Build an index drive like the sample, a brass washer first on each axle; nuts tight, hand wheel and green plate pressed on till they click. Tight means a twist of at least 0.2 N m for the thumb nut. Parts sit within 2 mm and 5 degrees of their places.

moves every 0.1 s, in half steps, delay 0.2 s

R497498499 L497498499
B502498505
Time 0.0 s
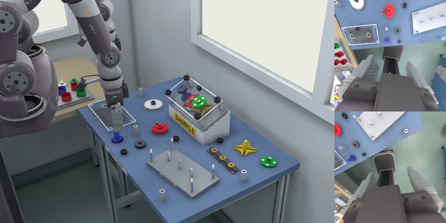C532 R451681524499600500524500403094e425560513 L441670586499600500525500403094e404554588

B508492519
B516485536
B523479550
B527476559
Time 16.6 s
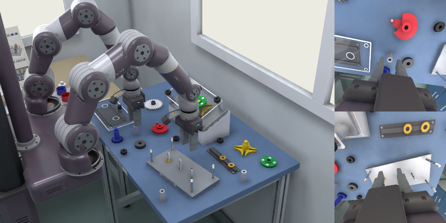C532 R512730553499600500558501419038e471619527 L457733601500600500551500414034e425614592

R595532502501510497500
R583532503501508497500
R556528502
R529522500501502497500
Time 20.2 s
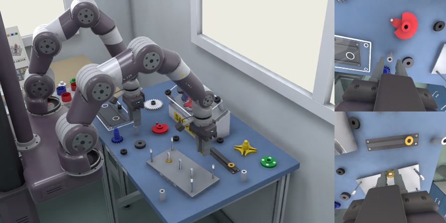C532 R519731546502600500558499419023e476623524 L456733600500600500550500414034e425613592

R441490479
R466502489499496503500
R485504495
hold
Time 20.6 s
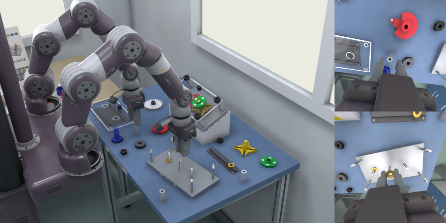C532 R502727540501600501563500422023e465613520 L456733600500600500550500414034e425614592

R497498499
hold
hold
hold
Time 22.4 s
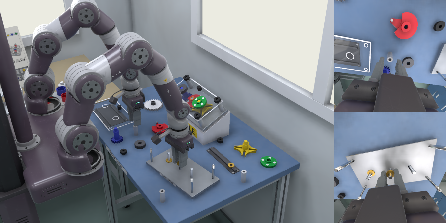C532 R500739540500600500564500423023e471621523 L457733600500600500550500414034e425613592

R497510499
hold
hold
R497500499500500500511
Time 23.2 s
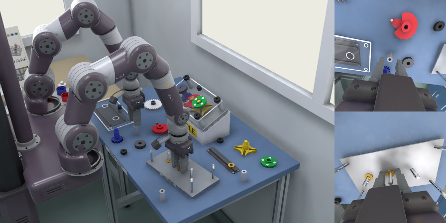C532 R500744540500600500564500423034e473624525 L456733600500600500550500414034e425613592

hold
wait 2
R497486499
R501474502
R511476510502502499500
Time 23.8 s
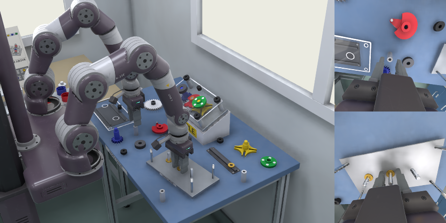C532 R500744540500600500564500423034e473624525 L456733600500600500550500414034e425613592

R529484519502504496503
R549494520502506496500
R569498517503508498500
R585498509502510499500
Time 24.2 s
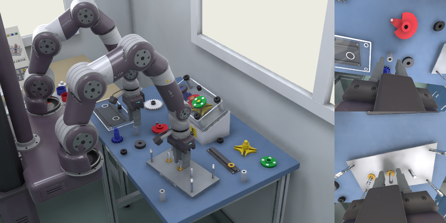C532 R503740542501600501563500422037e472622524 L456733600500600500550500414034e425613592

R595496500500510500500
R600494496500510500500
R599494495498510501504
R591496493497508499500
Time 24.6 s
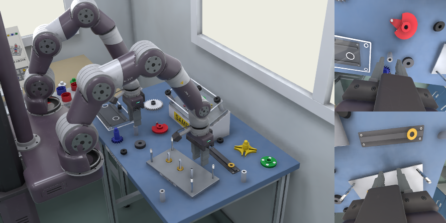C532 R521740544501600501557500418037e480628524 L457733600500600500550500414034e425613592

R579498493497506499500
R554502495500506500500
R529506497
R513504498
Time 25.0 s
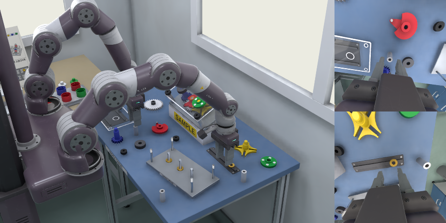C532 R542739543500600500552500415041e491639523 L457733600500600500550500414034e425613592

hold
R497498499499500498500
hold
hold
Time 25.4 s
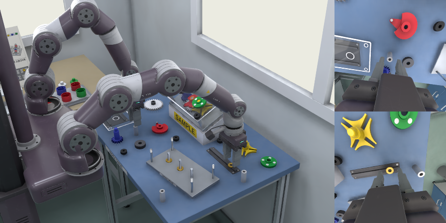C532 R546740543500600500551501414041e493642523 L457733600500600500550500414034e425613592

hold
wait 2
R499508503
R501518504
R499520503
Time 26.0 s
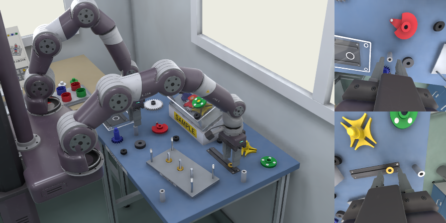C532 R546740543500600500551500414041e493642523 L457733600500600500550500414034e425613592

R498516501
R498510501
hold
hold
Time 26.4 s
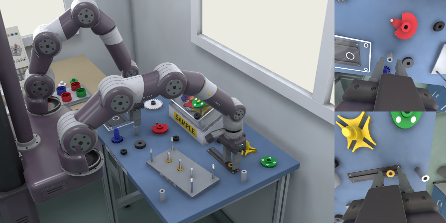C532 R546745543500600500551500414041e494645524 L457733600500600500550500414034e425613592

R497498499500500500479
hold
hold
hold
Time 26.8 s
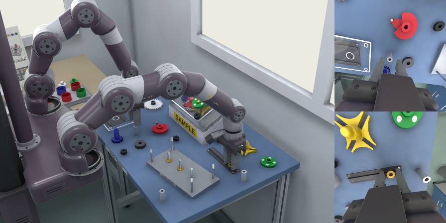C532 R546745543500600500551500414022e494646524 L457733600500600500550500414034e425613592

hold
R497498499500500500496
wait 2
R500482500 L498500501500498500500
R494464499
R477442491500498500500
R457426482500494500500
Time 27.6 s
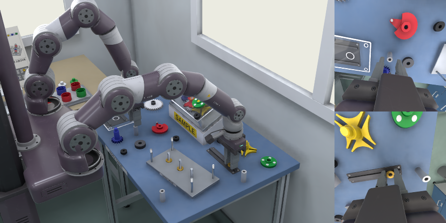C532 R546744543500600500551500414023e494645524 L457733600500600500551500414034e425614592

R432430473500492500500
R413444466498490501500
R404460463499488503500
R400474460499486503500
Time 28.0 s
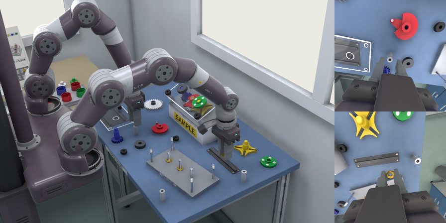C532 R538730540501600501554500416023e486630521 L457733601500600500551500414034e425614592

R405492462499488503500
R419506467499490503500
R448516479498494501500
R475522490498496501500
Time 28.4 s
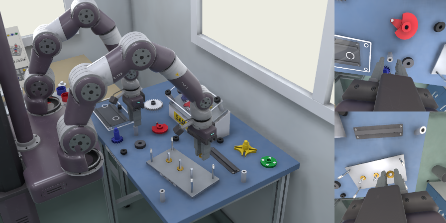C532 R517725531501600501562500421023e472616515 L456733601500600500551500414034e425614592

R491514497
R494504499
hold
hold
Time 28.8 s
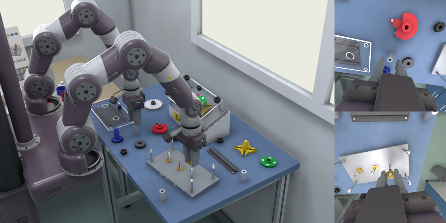C532 R510729528500600500564500423023e470616514 L457733601500600500551500414034e425614592

hold
hold
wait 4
R500512500 L497506499
R500524500 L496516501
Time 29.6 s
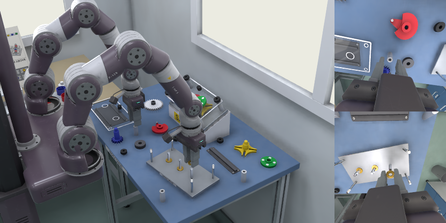C532 R510729528500600500564500423023e470615514 L457733601500600500551500414034e425614592

R498526501 L497524499
R498522501500500500500 L498528501
R497518499 L497524499
R497518499 L497516499
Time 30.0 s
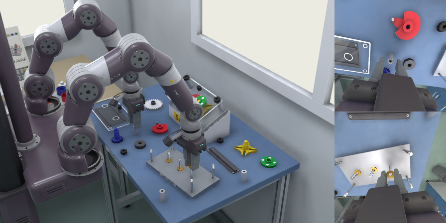C532 R510733529500600500564500423023e473618515 L456737600500600500551500414034e427616593

R497526499 L497506499502500499500
R497532499
R497530499
R497526499
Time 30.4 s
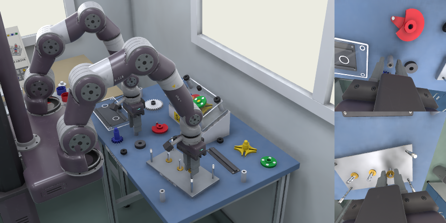C532 R510738528500600500564500423023e475622516 L456741601500600500551500414034e430619593

R497514499
hold
hold
L498500501500500500466
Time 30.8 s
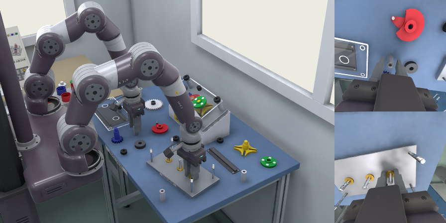C532 R510744528500600500564500423023e478626517 L456741600500600500551500414034e430619593

hold
hold
hold
hold
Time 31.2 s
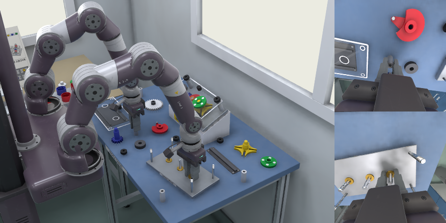C532 R510744528500600500564500423023e478625517 L456741601500600500551500414016e430619593

hold
R497498499500500500511
hold
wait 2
R501490502 L499492498
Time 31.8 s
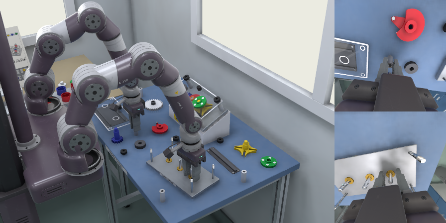C532 R510744528500600500564500423034e478625517 L456741601500600500551500414016e430619593

R501478502 L499482498
R506464513502506499523 L497464492
R519448533506514494500 L496442483500496500500
R519442547504518495540 L494426473498494501500
